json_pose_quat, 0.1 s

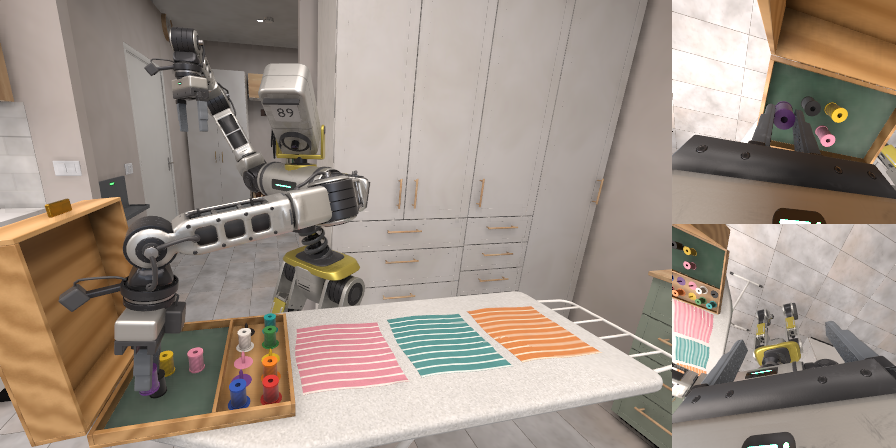R 316 -129 1338, 0 0 -100, 0 -100 0, 110. L 604 285 966, 12 -8 -99, -56 -83 0, 25. Base. Camera 708 748 1310, -72 -64 -26, -67 74 2
{"right": {"position": [0.316, -0.129, 1.338], "rotation": [0.001, -1.000, 0.000, 0.000], "gripper": 0.110}, "left": {"position": [0.604, 0.285, 0.966], "rotation": [0.020, 0.953, -0.294, 0.070], "gripper": 0.025}, "base": [0.000, 0.000, 0.000]}

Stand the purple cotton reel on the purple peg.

{"left": {"position": [0.578, 0.292, 0.970], "rotation": [0.020, 0.953, -0.294, 0.069], "gripper": 0.020}}
